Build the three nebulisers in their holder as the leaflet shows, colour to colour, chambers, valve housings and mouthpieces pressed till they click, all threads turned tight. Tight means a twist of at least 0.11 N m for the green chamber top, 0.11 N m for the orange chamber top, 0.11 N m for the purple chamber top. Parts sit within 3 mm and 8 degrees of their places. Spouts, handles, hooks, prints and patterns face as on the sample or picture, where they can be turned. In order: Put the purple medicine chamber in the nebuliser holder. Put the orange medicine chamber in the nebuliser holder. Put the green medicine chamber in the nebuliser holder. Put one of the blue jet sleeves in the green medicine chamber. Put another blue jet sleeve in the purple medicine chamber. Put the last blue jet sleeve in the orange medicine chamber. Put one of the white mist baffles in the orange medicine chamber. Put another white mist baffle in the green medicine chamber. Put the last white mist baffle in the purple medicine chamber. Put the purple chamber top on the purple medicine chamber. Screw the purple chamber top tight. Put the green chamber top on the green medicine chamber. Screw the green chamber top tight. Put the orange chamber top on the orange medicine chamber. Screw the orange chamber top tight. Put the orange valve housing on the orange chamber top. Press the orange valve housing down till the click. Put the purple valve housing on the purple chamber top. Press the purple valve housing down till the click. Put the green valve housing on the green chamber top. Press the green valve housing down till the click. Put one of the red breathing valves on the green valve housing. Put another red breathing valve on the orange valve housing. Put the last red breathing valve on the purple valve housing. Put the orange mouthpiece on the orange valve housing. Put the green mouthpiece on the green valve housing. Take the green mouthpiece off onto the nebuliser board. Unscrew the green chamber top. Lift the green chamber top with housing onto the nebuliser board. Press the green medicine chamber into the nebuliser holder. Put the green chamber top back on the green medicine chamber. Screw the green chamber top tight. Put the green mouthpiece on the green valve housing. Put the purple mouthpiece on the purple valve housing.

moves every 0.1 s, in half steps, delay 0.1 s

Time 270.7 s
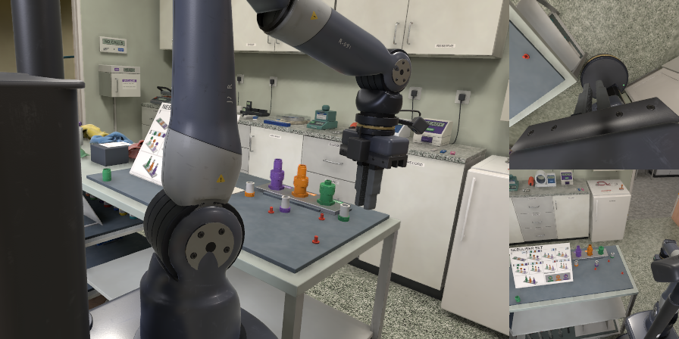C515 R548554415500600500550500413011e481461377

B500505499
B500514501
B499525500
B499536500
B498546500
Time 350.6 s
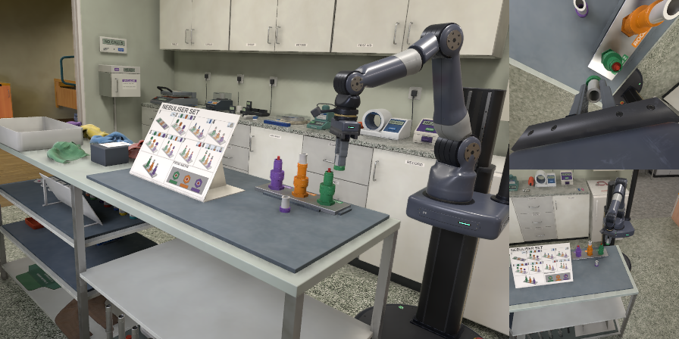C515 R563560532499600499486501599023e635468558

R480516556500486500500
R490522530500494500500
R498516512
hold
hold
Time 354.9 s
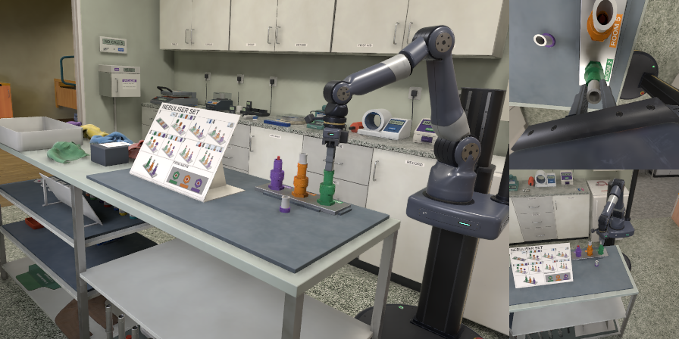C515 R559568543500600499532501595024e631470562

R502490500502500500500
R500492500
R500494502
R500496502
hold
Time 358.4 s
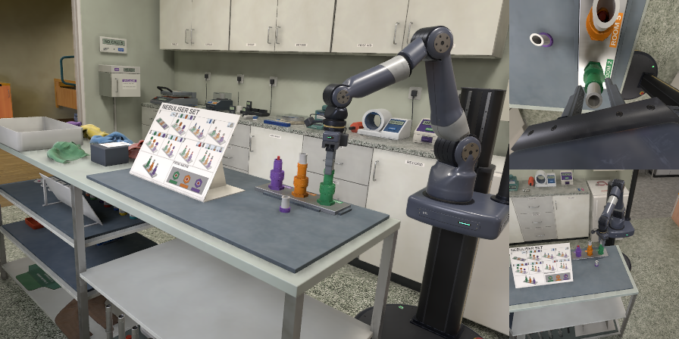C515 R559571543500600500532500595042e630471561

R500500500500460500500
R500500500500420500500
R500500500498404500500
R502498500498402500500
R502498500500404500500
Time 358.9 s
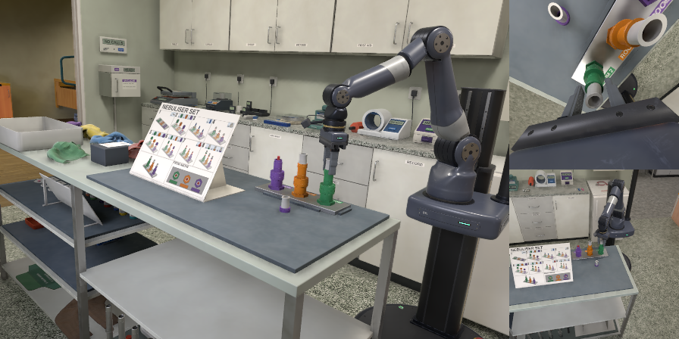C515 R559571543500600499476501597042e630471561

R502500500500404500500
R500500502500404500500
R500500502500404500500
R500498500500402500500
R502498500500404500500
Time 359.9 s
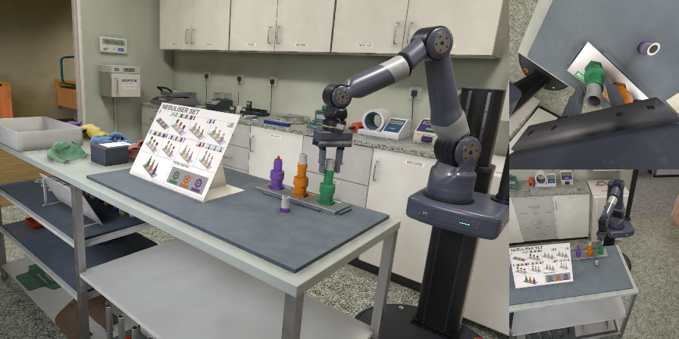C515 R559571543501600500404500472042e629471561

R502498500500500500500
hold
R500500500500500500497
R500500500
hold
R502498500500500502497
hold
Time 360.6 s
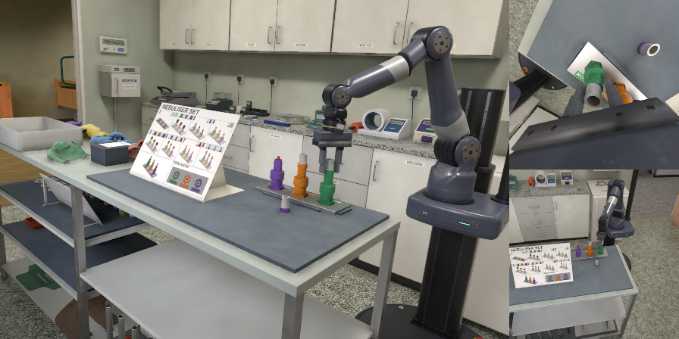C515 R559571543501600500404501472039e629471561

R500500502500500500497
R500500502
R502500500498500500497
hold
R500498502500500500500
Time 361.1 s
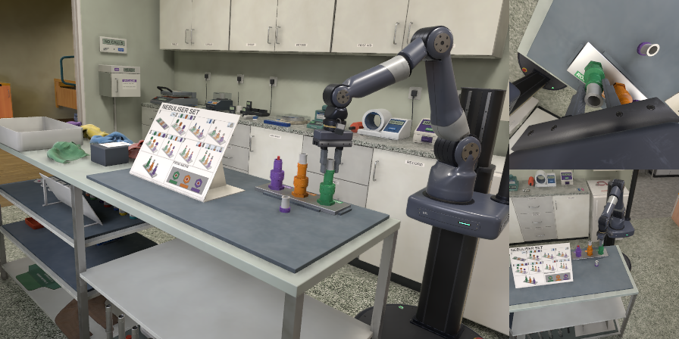C515 R559571543500600499404500472032e630471561

hold
hold
R502500500
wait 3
R500498500500532500500
R500498500500564500500
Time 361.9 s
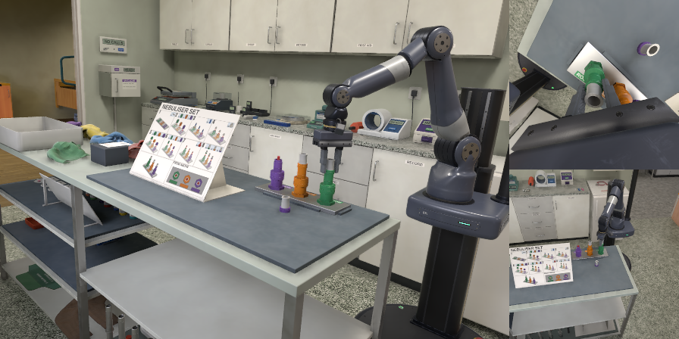C515 R559571543500600500404500472032e630471561

R500498500500576500500
R500498502500578500500
R500498502500578500500
R502498500500578500500
R502496500500580500500
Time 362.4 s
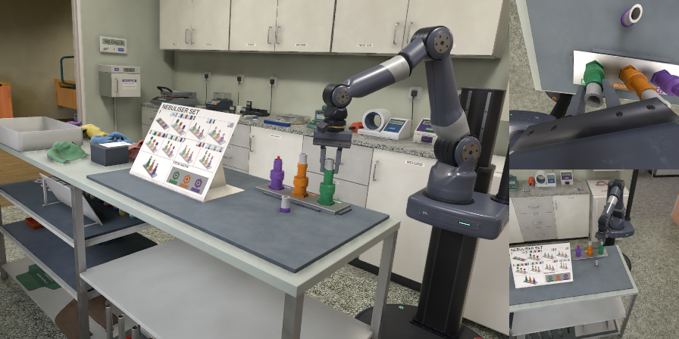C515 R559571543500600500405500530032e630471561

R500496500500578500500
R500496500500578500500
R500498500500580500500
R500498502500578502500
R500498502500578502500
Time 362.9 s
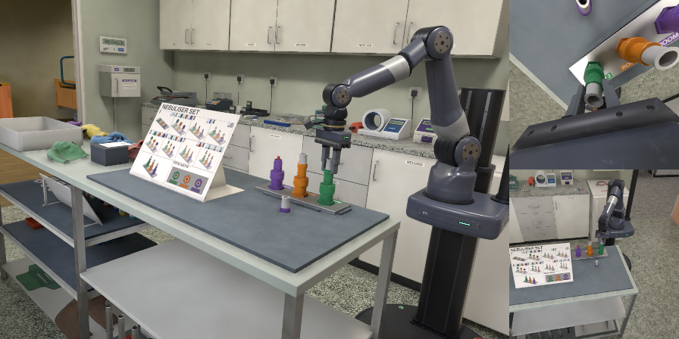C515 R559570543500600500456501590032e630471561

R502496500500578500500
R502496500500578500500
R500498502500578500500
R500498502500580500500
R502500502500578500500
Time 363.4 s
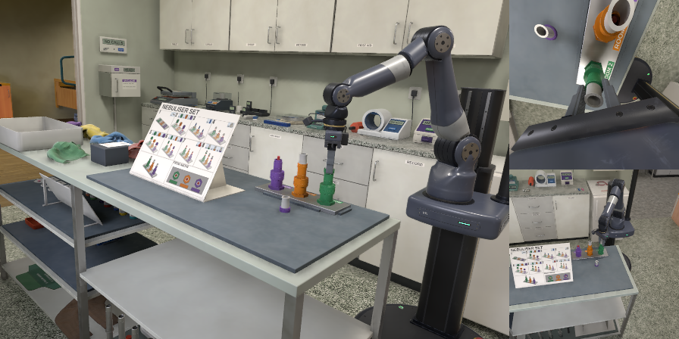C515 R559570543500600500526500597032e630470561

R502502500500578500500
R502502500500578500500
R502502500500580500500
R502502502500578500500
R502502502500572500500
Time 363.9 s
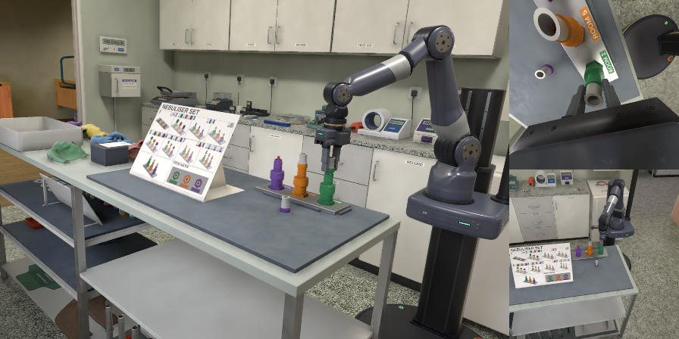C515 R559569543500600500584501554032e630470562

R500502502500546498500
hold
R502502500500502500500
hold
hold
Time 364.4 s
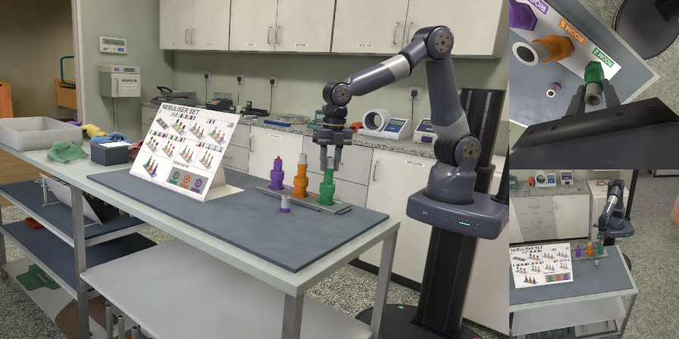C515 R559569543500600500598500522032e630470562

R500492502500498500490
R502482502
R502476500
R500478500500500500500
R500486500
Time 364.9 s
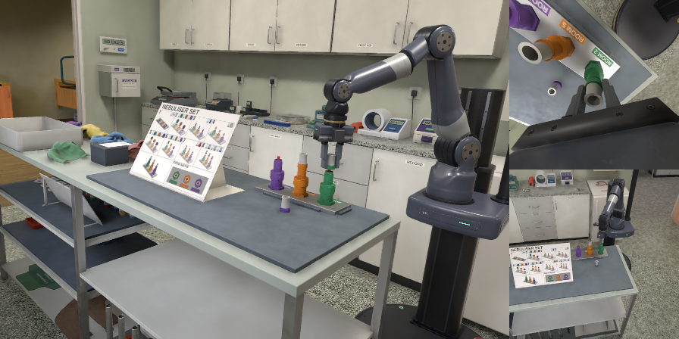C515 R559566543500600500597500523032e632470562

hold
hold
hold
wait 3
R498488494500498500500
R492478484500494500500
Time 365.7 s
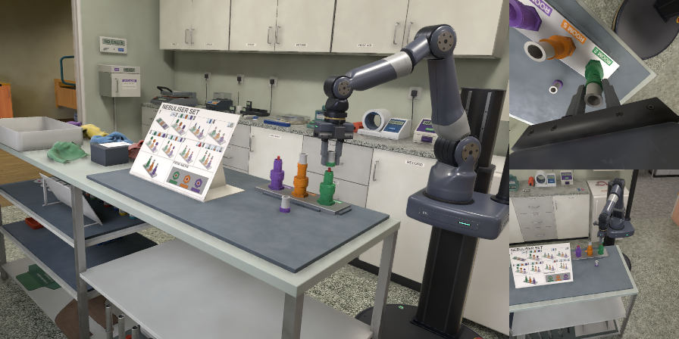C515 R559564542500600500597500523032e632469562

R482486466500486500500
R476502452500476500500
R476514454500470500500
R480518462500466500500
R482520466498464500500
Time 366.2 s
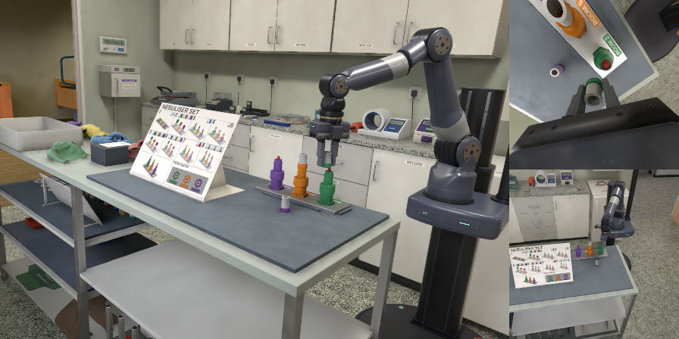C515 R553564532500600500591500541032e628472558

R484522470498464500500
R486524472500466500500
R486524472500466502500
R488524474500466502500
R488526476500466500500
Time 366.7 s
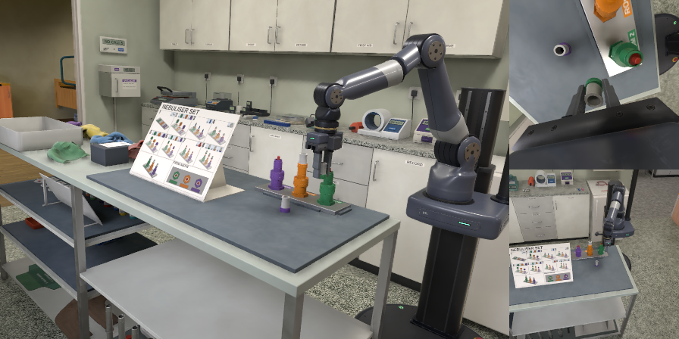C515 R549570525500600500575500567032e621477553

R488530476500466500500
R488530478498464500500
R490532480498466500500
R492538482500466500500
R492552484500466502500
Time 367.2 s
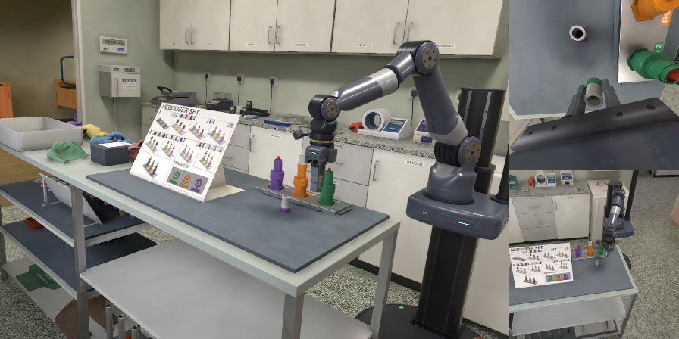C515 R546579518500600500546500589032e615482549

R494562488500470502500
R498558494500482500500
R500550498500492500500
R500538500
R502530500
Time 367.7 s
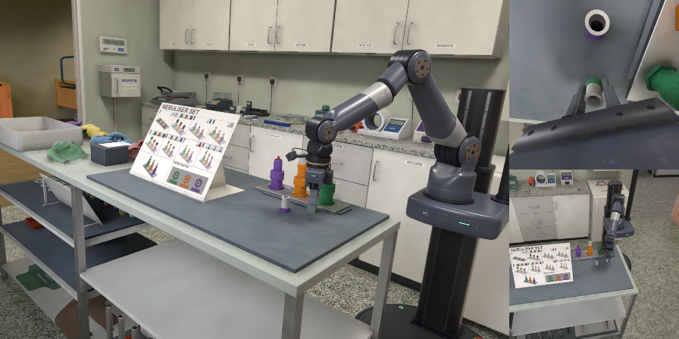C515 R544594515500600500529500596032e609489545

R502520502
R502512502
R502506502
hold
hold
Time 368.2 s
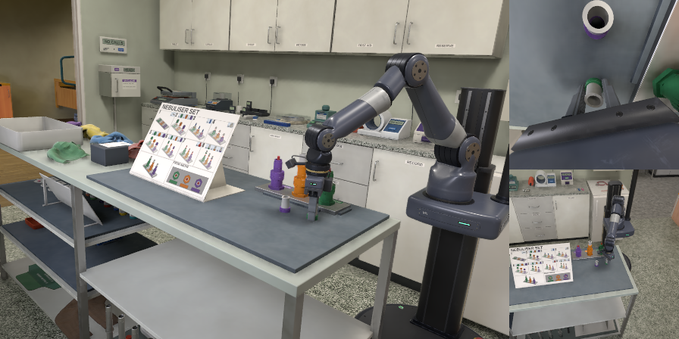C515 R544599515500600500529500596032e607491544

hold
hold
R500498500500500500510
R500498500500500500508
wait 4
R502480502
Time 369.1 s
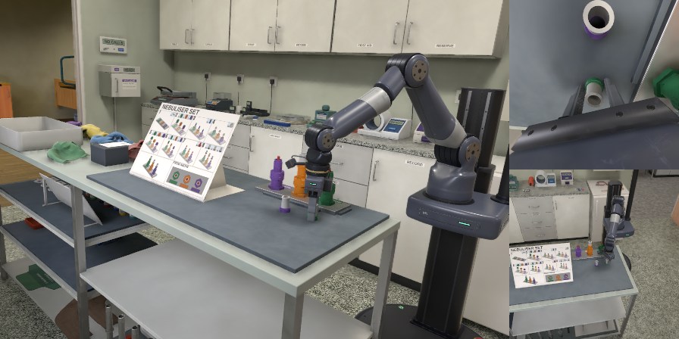C515 R544599515500600500529500596040e607492544

R502462502
R500448502
R500442502500500500516
R504428504
R506414512
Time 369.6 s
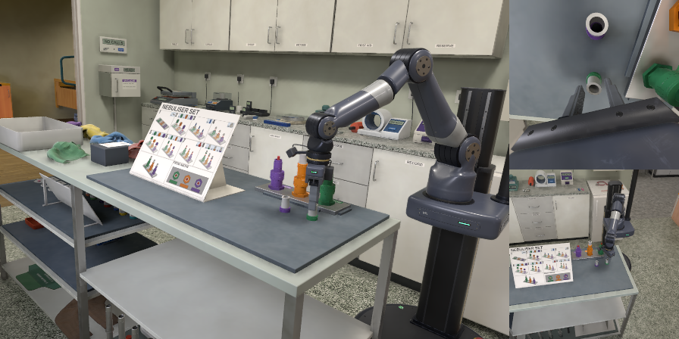C515 R544590515500600500529500596040e611487545

R516408528500502500500
R526412546
R536426566500504498500
R542442580
R547462586500504500500
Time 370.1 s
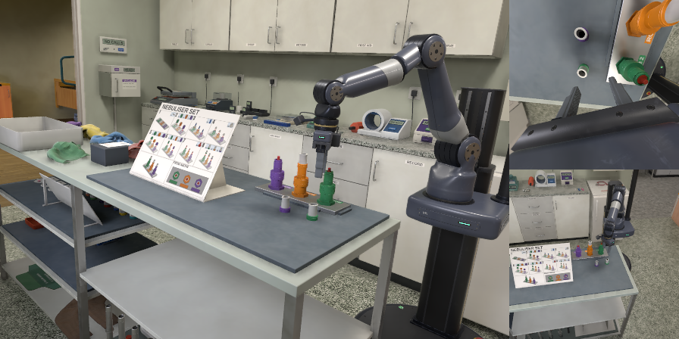C515 R549566525500600500531500595056e622476553

R544482580
R530502558
R518516534
R508516514
hold
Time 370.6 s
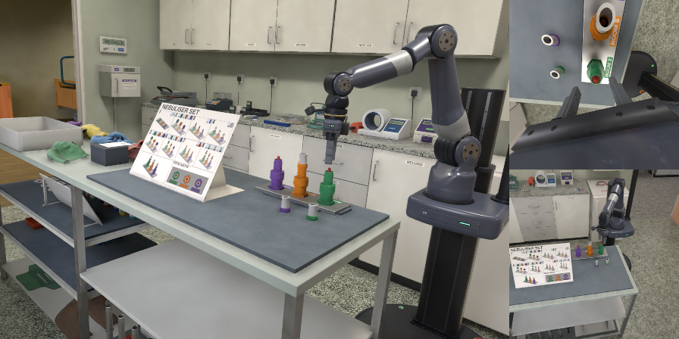C515 R559563542500600499532501595056e633469562

hold
hold
hold
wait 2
R500510500
R500524500
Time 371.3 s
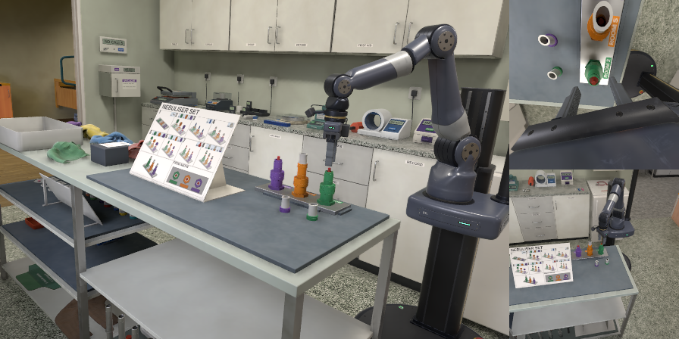C515 R559564543500600500532500595056e633469562

R502532500
R502534500
R502534500
R502534500
R502534502
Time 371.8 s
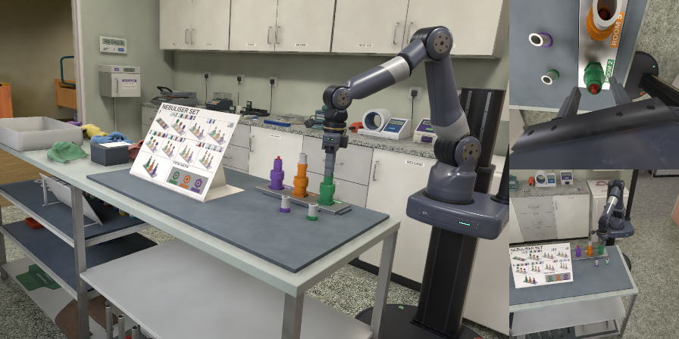C515 R559573542500600500532500595056e629471561

R500534502
R500536500
R500534500
R500532500
R502528502
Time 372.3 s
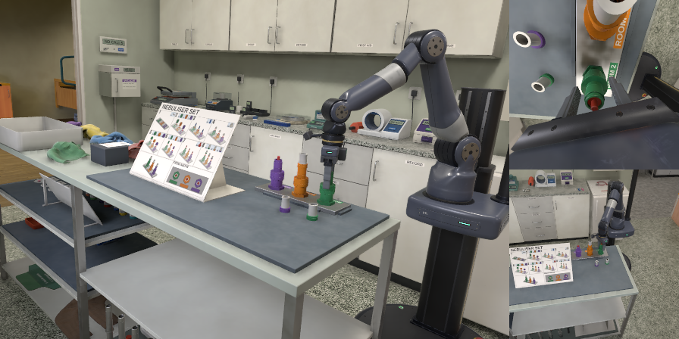C515 R559583542500600500533500595056e625473560

R502516502
hold
hold
R500498500
R500498498500500500497
hold
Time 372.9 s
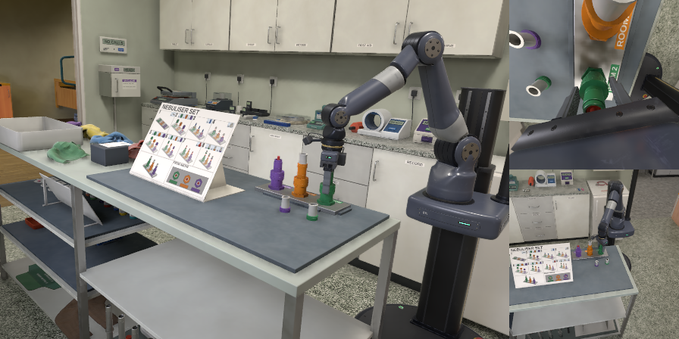C515 R559586543500600500533500595055e623475560

R502500500500500500497
hold
R500500502500500500497
R500498500
R500498500500500500497
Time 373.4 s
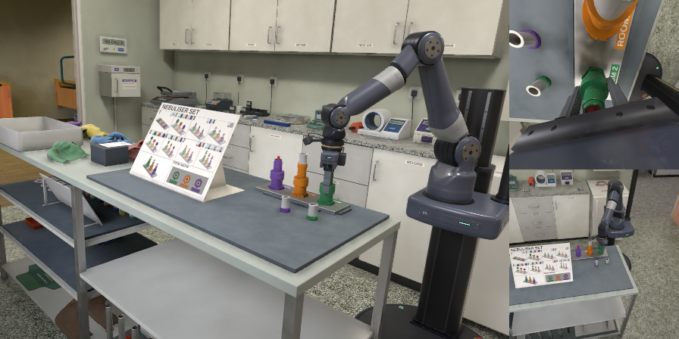C515 R559586542500600500533500595047e623475559

hold
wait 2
R502498500498490500500
R502496500498478500500
R502496500500474500500
R500496500500468500500
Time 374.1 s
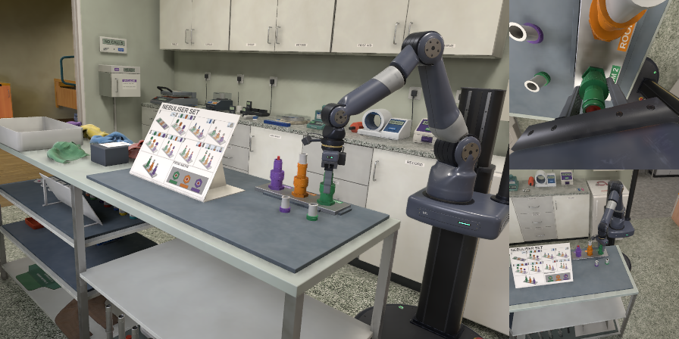C515 R559585542500600500523500597047e623475560

R500496500500442500500
R500496500500416500500
R500496500500404500500
R500496500498402500500
R500496500498402500500
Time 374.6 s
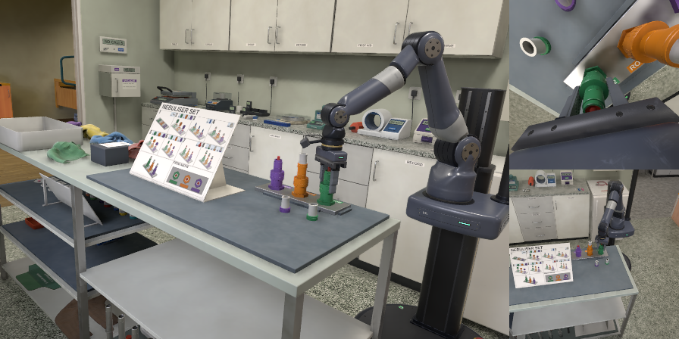C515 R559585542501600500457500590047e623475559

R502498500500402502500
R502498500500400502500
R502498500498400500500
R500498500498402500500
R500498500500402500500
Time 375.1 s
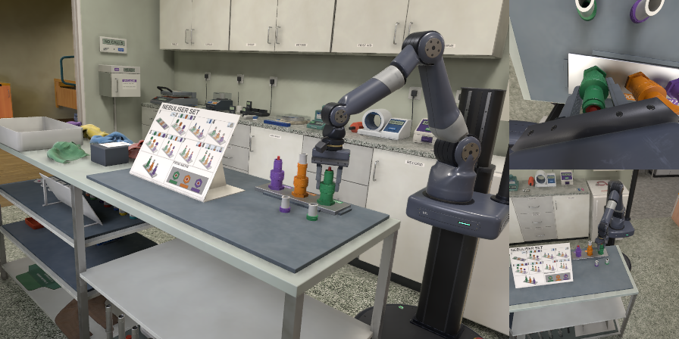C515 R559585542500600500404500529047e623474560

R502498500500402500500
R502498500500402500500
R502498500498402500500
R502498500498402500500
R500498500500402500500
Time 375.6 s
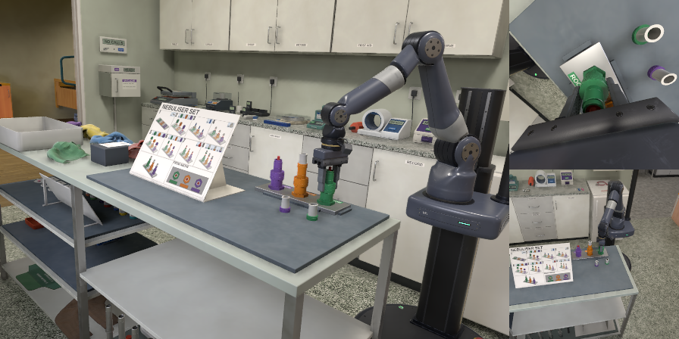C515 R559585542500600500424500435047e623474560

R500498500500404500500
R500498500498420500500
R502498500498440500500
R502498500500464500500
R502498500500482500507
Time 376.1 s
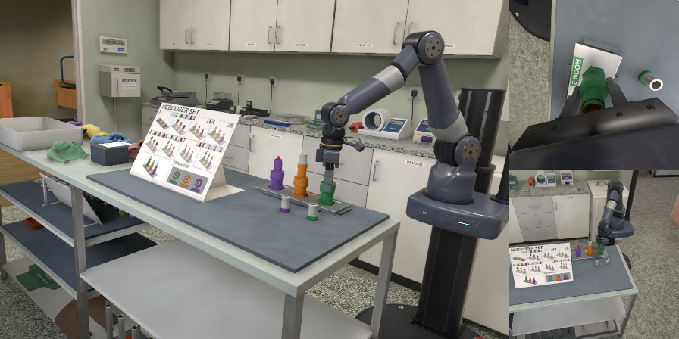C515 R559585543500600500487500401047e623474560

hold
hold
hold
R500500500500504500500
R500500500500524500500
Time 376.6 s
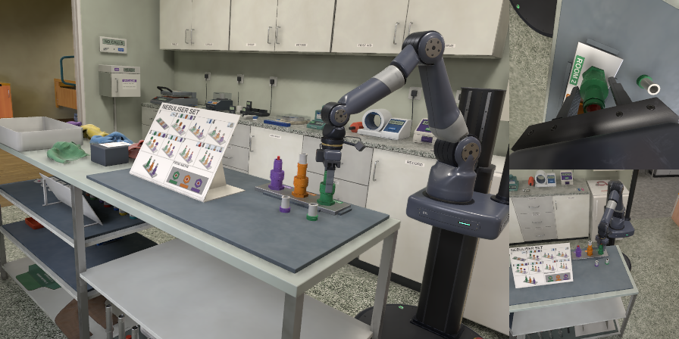C515 R559585542501600500491500400054e623474560

R500498502500548500500
R502498502500576502500
R502498500500596502500
R502500500500604500500
R500500500500604500500
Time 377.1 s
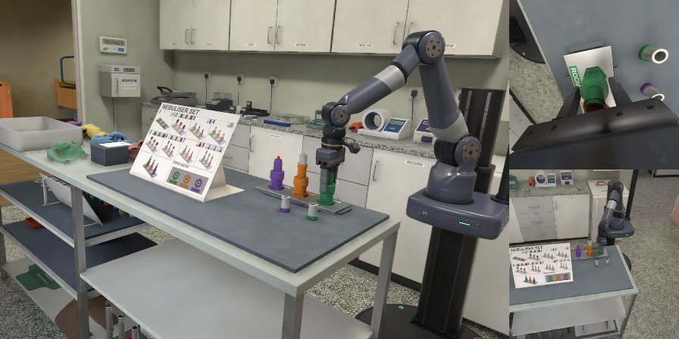C515 R559584542500600500434500425054e623474560

R500500502500606500500
R500498500500608500500
R502498500500608500500
R502500500500606500500
R502500502500606500500
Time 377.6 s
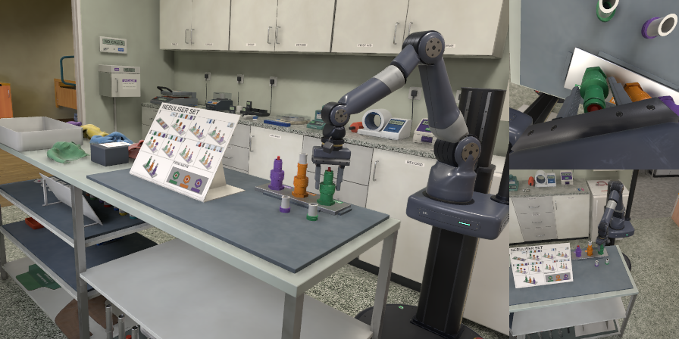C515 R559585542500600500400500504054e623474560

R500500502500606500500
R500498500500608500500
R500498500500606500500
R502498500500606500500
R502500502500606500500
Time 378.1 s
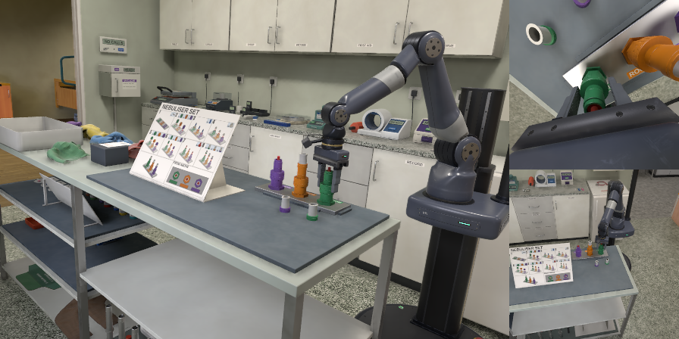C515 R559585542500600500457500590054e623474560

R502500500500608500500
R500500500500608500500
R500498500500606500500
R502498502500608500500
R502498502500606500500
